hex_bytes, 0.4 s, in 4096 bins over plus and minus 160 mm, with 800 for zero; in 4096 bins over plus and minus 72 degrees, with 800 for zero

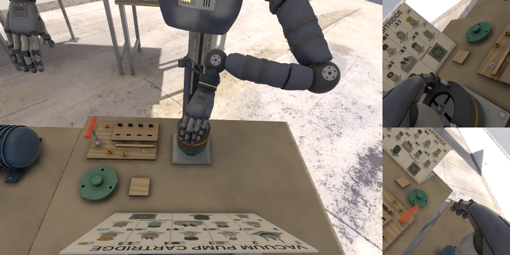R -397 341 552, 0 100 0, 20 0 -98, 96, tips 15 -27 114, 21 120 115, 4 121 116, -13 121 112, -28 117 92. L 39 530 475, 1 100 -1, 41 1 91, 96, tips 15 8 123, 22 -117 116, 4 -118 119, -13 -114 118, -27 -109 99. Base. Camera 1490, 5 75 66, 100 -6 0

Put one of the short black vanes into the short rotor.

8008008008008008000008008008008008008008008008008008008008008008007F58007468008008000008098CD7A87F47E68058007E97EA80C7AE7C17F97C17CB800800800
